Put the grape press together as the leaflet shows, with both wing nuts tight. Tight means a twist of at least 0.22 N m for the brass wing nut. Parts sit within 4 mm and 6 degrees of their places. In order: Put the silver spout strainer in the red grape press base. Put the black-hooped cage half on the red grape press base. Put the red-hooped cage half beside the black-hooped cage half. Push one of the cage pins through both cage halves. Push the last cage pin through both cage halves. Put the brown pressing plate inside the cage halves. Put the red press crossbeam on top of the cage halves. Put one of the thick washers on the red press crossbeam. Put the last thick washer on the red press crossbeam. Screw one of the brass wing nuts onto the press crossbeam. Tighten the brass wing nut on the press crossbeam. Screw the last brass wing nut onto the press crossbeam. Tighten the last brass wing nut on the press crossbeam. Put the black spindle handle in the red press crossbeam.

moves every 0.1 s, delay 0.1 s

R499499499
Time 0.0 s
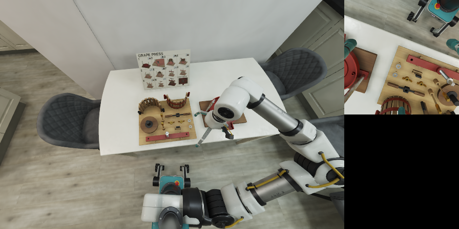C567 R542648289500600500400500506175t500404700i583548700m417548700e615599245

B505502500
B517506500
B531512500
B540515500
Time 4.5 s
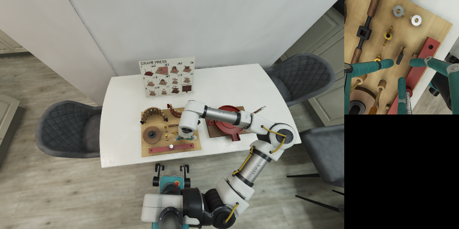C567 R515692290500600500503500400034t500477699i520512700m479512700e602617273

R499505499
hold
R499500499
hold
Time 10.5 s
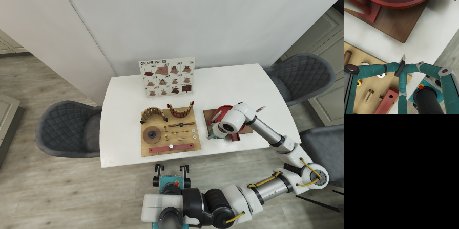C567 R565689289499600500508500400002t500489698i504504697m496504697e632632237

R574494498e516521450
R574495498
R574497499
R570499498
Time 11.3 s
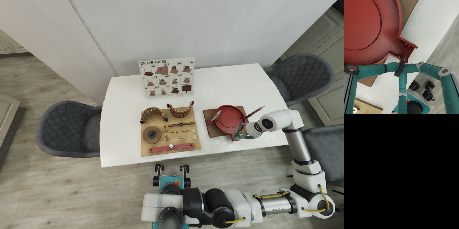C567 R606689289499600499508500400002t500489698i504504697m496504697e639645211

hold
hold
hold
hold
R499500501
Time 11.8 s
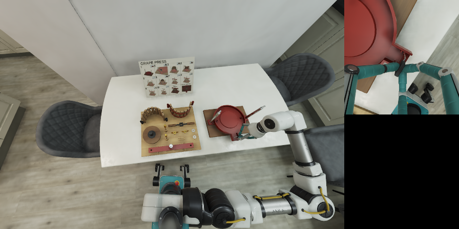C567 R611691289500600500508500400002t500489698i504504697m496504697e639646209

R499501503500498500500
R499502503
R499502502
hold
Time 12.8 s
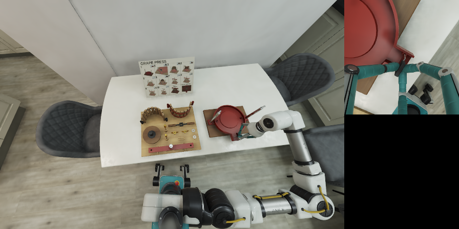C567 R611693290500600499510499401002t500489698i504504697m496504697e639646209

R499501499
R499501499
R499502499
hold
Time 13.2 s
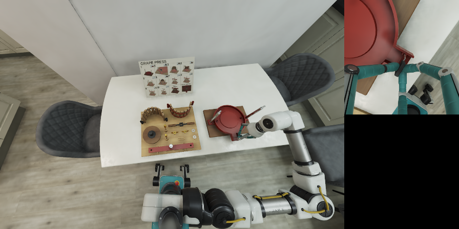C567 R611693289500600499510499401002t500489698i504504697m496504697e639646209

hold
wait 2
R499502499
R499504500499500501500
R499507500
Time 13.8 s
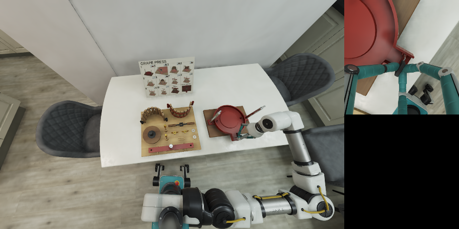C567 R611694289500600500510500401002t500489698i504504697m496504697e639646209

R499507500
R499507499500500500500
R499507498
hold
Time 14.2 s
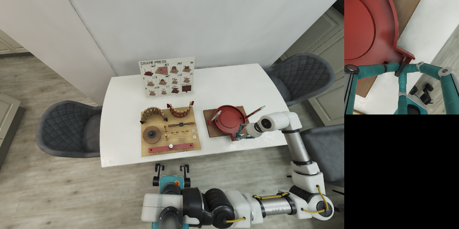C567 R611697290499600498510499401002t500489698i504504697m496504697e639647209

R499502499
hold
hold
hold
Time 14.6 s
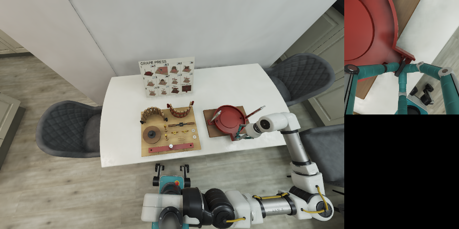C567 R611698290499600499510499401002t500489698i504504697m496504697e639647208

Rt500512496i487492494m513492494
Rt500499500i500500501m500500501
Ri501500500m499500500
Rt500499500i501500500m499500500
Rt500499499i501501499m499501499
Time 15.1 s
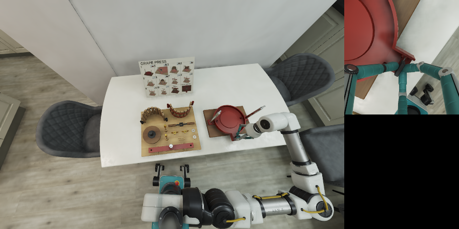C567 R611698290499600499510499401006t500487698i505505698m495505698e639647208

Rt500498500i502501500m498501500
Rt500490501i511505501m490505501
Rt500487502i515506502m486506502
Rt500491501i513506502m487506502
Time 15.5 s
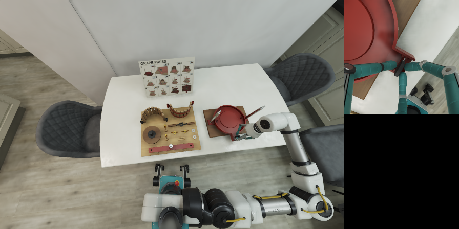C567 R611698290499600499510499401020t500480699i512509698m488509698e639647208

Ri507503501
hold
Ri502500500m498500500
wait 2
R499497499
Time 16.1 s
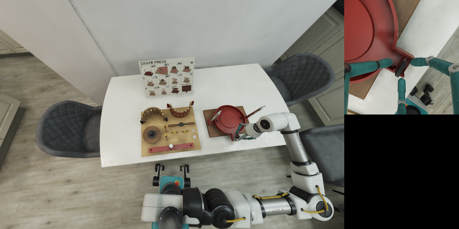C567 R611698290499600499510499401039t500474699i523513699m477513699e639647208

R499493499e500496498
R499487499501500500500e500490498
R499480498e499483497
R499474498e499478497
R498469498e498475498
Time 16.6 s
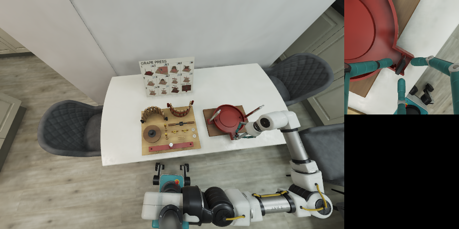C567 R612698293499600499510499401039t500474699i523513699m477513699e639647211

R498470499e498475499
R498474499e498477498
R499477499e498479498
R499479499e498481498
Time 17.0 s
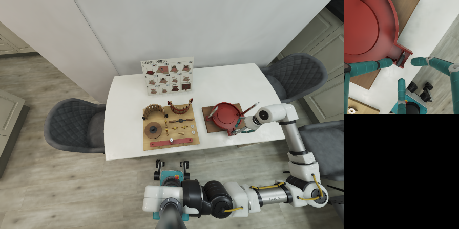C567 R612696302499600500510500400039t500474699i523513699m477513699e639647220

R499481499e499483498
R499483499e499485498
R499485499e499487497
R499486499e499488498
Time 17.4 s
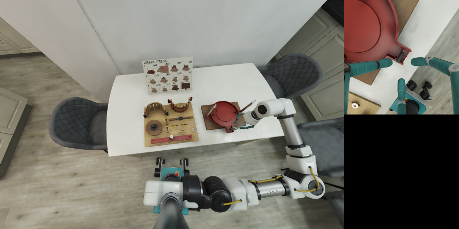C567 R613696309499600499510500401039t500474699i523513699m477513699e639646227

R499486500e499489498
R499487500e499490498
R499490499e499491498
R498490499e499492498
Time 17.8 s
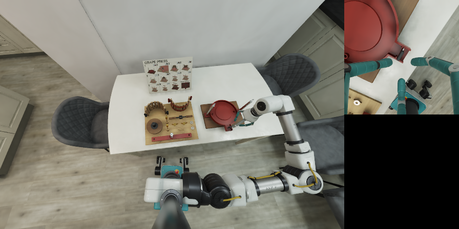C567 R613696313499600500510500401039t500474699i523513699m477513699e639646231

R498492499e499493497
R499490499e499493498
R499491499e499494498
R499492499e499494498
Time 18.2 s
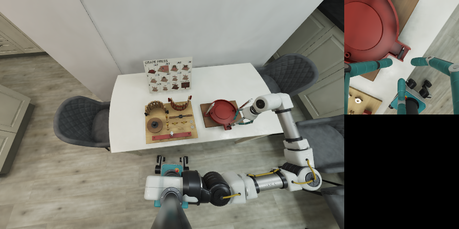C567 R613696316499600500510500401039t500474699i523513699m477513699e639646234

R499492499e499494498
R499492499e499494498
R499492499e499495498
Re500496498
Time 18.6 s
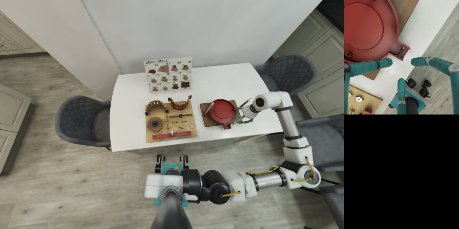C567 R613696318499600500510500401039t500474699i523513699m477513699e639646236

R498495499e500496498
R498495499e500496498
R498494499e500496498
R499493499e500496498
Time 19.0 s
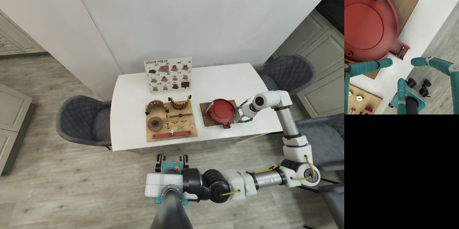C567 R613696320499600499510500401039t500474699i523513699m477513699e639646237

R499493499e500496498
Re501497498
R499495499e501498498
Re501499498
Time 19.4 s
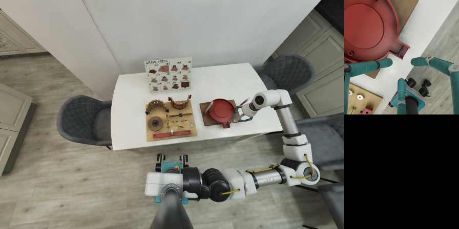C567 R613696321499600500510500401039t500474699i523513699m477513699e639645238

Re501499498
R499496499
Re501499498
R498495499
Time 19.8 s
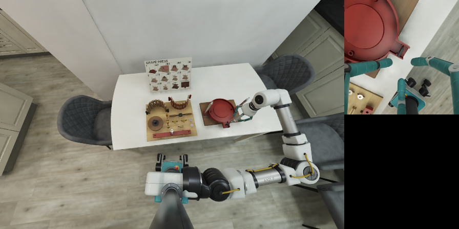C567 R613696322499600500510500401039t500474699i523513699m477513699e639645239

Re501499498
Re501499498
R499496499
hold
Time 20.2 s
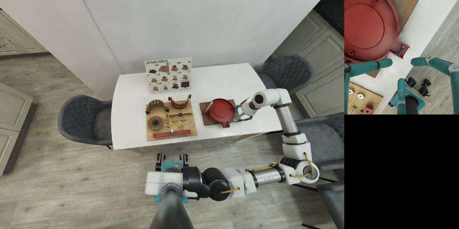C567 R613696322499600499510500401039t500474699i523513699m477513699e639645240

Re501500498
Re501500498
R499497499e501499498
Re501499498
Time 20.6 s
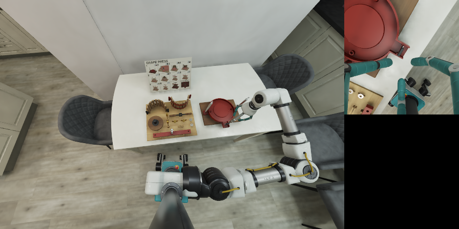C567 R613696323499600499510500401039t500474699i523513699m477513699e639645240

R499496499
hold
Re501500499
Re501500498
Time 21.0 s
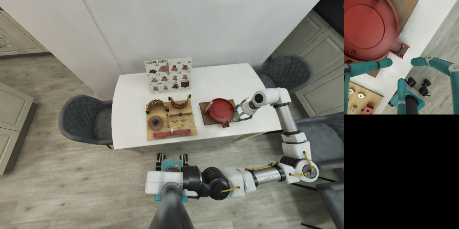C567 R613696323499600500510500401039t500474699i523513699m477513699e639645241

R498497499e501499498
R498495499
Re501499499
hold
